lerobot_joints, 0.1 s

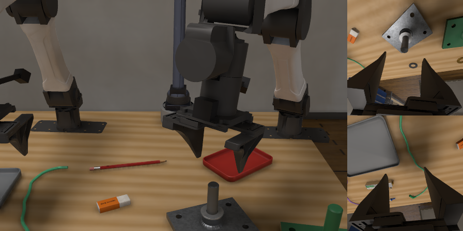R joints 0 21 79 77 89 -2, 397 -295 122, 6 2 -100, -4 100 2, 75. L joints 29 35 54 79 88 -1, 427 93 136, 16 -12 -98, 50 87 -3, 75. Camera 952 54 455, -91 -6 -42, -7 100 0
{"right_j1.pos": 0.5, "right_j2.pos": 21.2, "right_j3.pos": 78.6, "right_j4.pos": 76.9, "right_j5.pos": 88.7, "right_j6.pos": -1.8, "right_grip.pos": 100, "left_j1.pos": 28.8, "left_j2.pos": 34.9, "left_j3.pos": 54.4, "left_j4.pos": 79.1, "left_j5.pos": 88.4, "left_j6.pos": -0.9, "left_grip.pos": 100}

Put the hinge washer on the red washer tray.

{"right_j1.pos": 0.5, "right_j2.pos": 21.2, "right_j3.pos": 78.6, "right_j4.pos": 76.9, "right_j5.pos": 88.7, "right_j6.pos": -1.8, "right_grip.pos": 100, "left_j1.pos": 28.8, "left_j2.pos": 34.9, "left_j3.pos": 54.2, "left_j4.pos": 79.1, "left_j5.pos": 88.5, "left_j6.pos": -1.0, "left_grip.pos": 94}
